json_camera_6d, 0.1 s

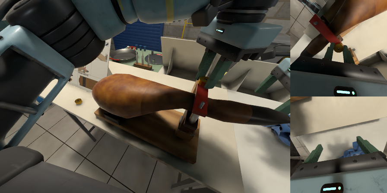R 401 15 322, 0 72 70, 42 -64 65, 110. L 155 -44 251, -1 71 70, -20 -69 70, 29. Base. Head 14 45. Camera 377, 0 -71 -70
{"right": {"position": [0.401, 0.015, 0.322], "rotation": [-0.910, -0.289, 0.298, 0.415, -0.635, 0.651], "gripper": 0.110}, "left": {"position": [0.155, -0.044, 0.251], "rotation": [-0.981, 0.132, -0.144, -0.195, -0.687, 0.700], "gripper": 0.029}, "base": [0.000, 0.000, 0.000], "head": [0.248, 0.779]}

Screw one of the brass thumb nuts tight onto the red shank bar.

{"right": {"position": [0.401, 0.014, 0.322], "rotation": [-0.910, -0.290, 0.298, 0.416, -0.635, 0.651], "gripper": 0.110}, "left": {"position": [0.155, -0.043, 0.252], "rotation": [-0.965, 0.180, -0.193, -0.263, -0.676, 0.688], "gripper": 0.040}, "base": [0.000, 0.000, 0.000], "head": [0.249, 0.779]}
